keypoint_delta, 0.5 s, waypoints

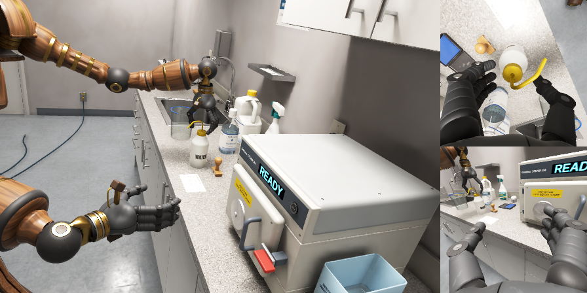R -93 443 624, 64 2 77, 77 0 -64, 102, tips 0 -61 145, 23 59 147, 0 59 147, -23 59 147. L -12 449 1165, 3 100 1, -93 2 37, 65, tips 0 43 145, 23 -39 147, 0 -39 147, -23 -39 147. Camera 626, 6 41 91, 99 -14 0

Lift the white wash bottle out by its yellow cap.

R500500500496500502503500497t500500500i500500500m500500500r500500500 L503519501509497493479501505t500492500i500509500m500509500r500509500
